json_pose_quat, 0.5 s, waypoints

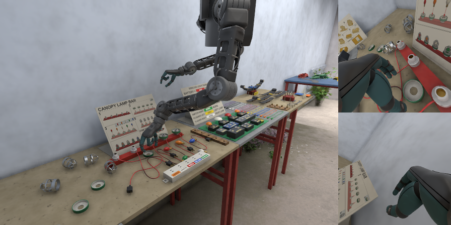R 318 -273 327, 57 10 -81, 80 15 58, 16, tips 15 25 125, 15 69 126, 7 44 74, -10 40 66. L 412 151 64, 0 -1 -100, -77 -64 1, 69, tips 15 -5 124, 23 -89 126, 6 -89 125, -10 -40 66. Base. Camera 335 1123 588, -3 -95 -32, -100 4 -2
{"right": {"position": [0.318, -0.273, 0.327], "rotation": [0.198, 0.609, 0.732, 0.232], "gripper": 0.016, "thumb": [0.015, 0.025, 0.125], "index": [0.015, 0.069, 0.126], "middle": [0.007, 0.044, 0.074], "ring": [-0.010, 0.040, 0.066]}, "left": {"position": [0.412, 0.151, 0.064], "rotation": [0.003, 0.904, -0.427, 0.001], "gripper": 0.069, "thumb": [0.015, -0.005, 0.124], "index": [0.023, -0.089, 0.126], "middle": [0.006, -0.089, 0.125], "ring": [-0.010, -0.040, 0.066]}, "base": [0.000, 0.000, 0.000]}

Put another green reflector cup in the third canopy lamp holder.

{"right": {"thumb": [0.015, 0.024, 0.124], "index": [0.015, 0.068, 0.125]}, "left": {"position": [0.425, 0.129, 0.021], "rotation": [-0.001, 0.906, -0.423, -0.001], "thumb": [0.015, -0.004, 0.124]}}
